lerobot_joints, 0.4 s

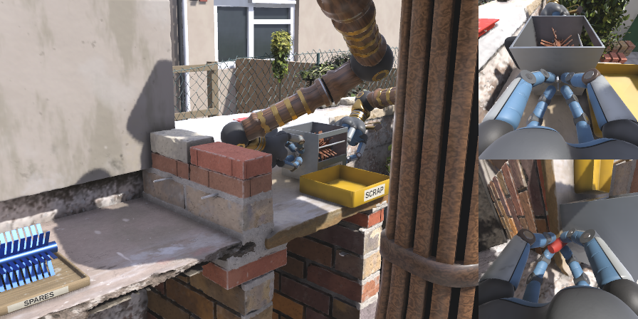R joints 53 53 -82 55 103 -94 -55, 646 -306 28, -30 72 -63, 65 63 41, 21, tips 0 -20 179, 20 -1 178, -1 21 178, -21 0 179. L joints -63 67 128 104 -5 -114 1, 584 -77 90, 24 -90 -35, -62 -42 66, 22, tips 0 21 178, 21 0 179, 0 -21 179, -21 0 179. Torso joints 393. Base. Camera -693 857 488, 84 -48 -25, -50 -87 -1
{"right_j1.pos": 52.6, "right_j2.pos": 53.4, "right_j3.pos": -82.4, "right_j4.pos": 55.1, "right_j5.pos": 103.2, "right_j6.pos": -94.4, "right_j7.pos": -55.0, "right_grip.pos": 11, "right_thumb_x.pos": 0.0, "right_thumb_y.pos": -20.0, "right_thumb_z.pos": 178.6, "right_index_x.pos": 19.9, "right_index_y.pos": -1.1, "right_index_z.pos": 178.3, "right_middle_x.pos": -1.2, "right_middle_y.pos": 20.7, "right_middle_z.pos": 178.1, "right_ring_x.pos": -21.0, "right_ring_y.pos": 0.4, "right_ring_z.pos": 178.8, "left_j1.pos": -63.1, "left_j2.pos": 66.7, "left_j3.pos": 127.6, "left_j4.pos": 103.6, "left_j5.pos": -5.4, "left_j6.pos": -113.9, "left_j7.pos": 0.6, "left_grip.pos": 11, "left_thumb_x.pos": 0.0, "left_thumb_y.pos": 21.0, "left_thumb_z.pos": 178.4, "left_index_x.pos": 20.7, "left_index_y.pos": -0.3, "left_index_z.pos": 178.8, "left_middle_x.pos": -0.1, "left_middle_y.pos": -20.8, "left_middle_z.pos": 178.8, "left_ring_x.pos": -21.0, "left_ring_y.pos": 0.0, "left_ring_z.pos": 179.1, "t1.pos": 393.2, "forward.pos": 0.0, "left.pos": 0.0, "turn_left.pos": 0.0}

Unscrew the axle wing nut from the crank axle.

{"right_j1.pos": 57.6, "right_j2.pos": 50.8, "right_j3.pos": -81.2, "right_j4.pos": 61.9, "right_j5.pos": 100.1, "right_j6.pos": -89.1, "right_j7.pos": -60.5, "right_grip.pos": 3, "right_thumb_x.pos": 0.0, "right_thumb_y.pos": 4.1, "right_thumb_z.pos": 163.6, "right_index_x.pos": -13.0, "right_index_y.pos": 1.9, "right_index_z.pos": 155.3, "right_middle_x.pos": 1.9, "right_middle_y.pos": -12.3, "right_middle_z.pos": 156.1, "right_ring_x.pos": 13.1, "right_ring_y.pos": -1.5, "right_ring_z.pos": 154.7, "left_j1.pos": -63.1, "left_j2.pos": 66.7, "left_j3.pos": 127.6, "left_j4.pos": 103.6, "left_j5.pos": -5.5, "left_j6.pos": -113.9, "left_j7.pos": 0.6, "left_grip.pos": 11, "left_thumb_x.pos": 0.0, "left_thumb_y.pos": 21.8, "left_thumb_z.pos": 179.1, "left_index_x.pos": 20.5, "left_index_y.pos": -0.3, "left_index_z.pos": 178.8, "left_middle_x.pos": 0.4, "left_middle_y.pos": -21.1, "left_middle_z.pos": 178.3, "left_ring_x.pos": -20.8, "left_ring_y.pos": -0.1, "left_ring_z.pos": 179.1, "t1.pos": 393.1, "forward.pos": 0.0, "left.pos": 0.1, "turn_left.pos": 0.0}
